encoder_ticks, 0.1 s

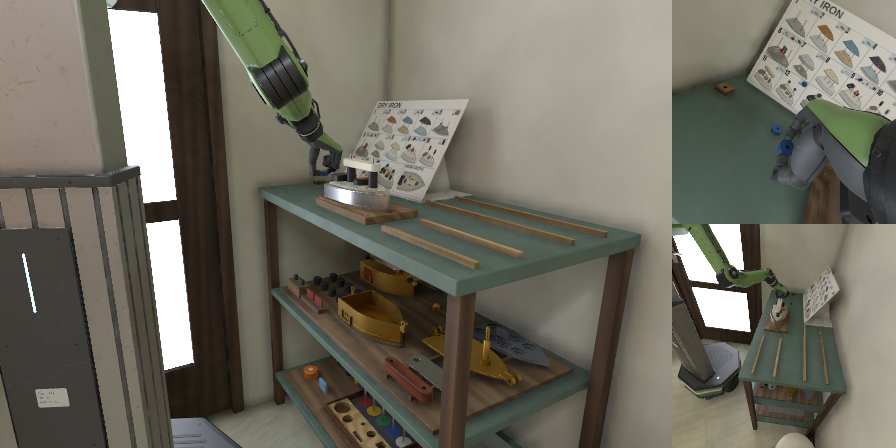R joints -3 32 86 -54 66, 465 -440 859, 16 5 -99, 59 -80 6, 11, tips 18 29 107, 18 64 108, 6 45 63, -10 43 56. Torso joints 849. Base. Camera -775 -401 1050, 96 -6 -26, -6 -100 -1
2011,2408,3025,1430,2802,11,18,29,107,18,64,108,6,45,63,-10,43,56,849,0,0,2048

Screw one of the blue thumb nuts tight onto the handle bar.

2014,2405,3013,1439,2799,0,18,33,105,19,58,106,6,45,64,-10,43,56,877,0,0,2048
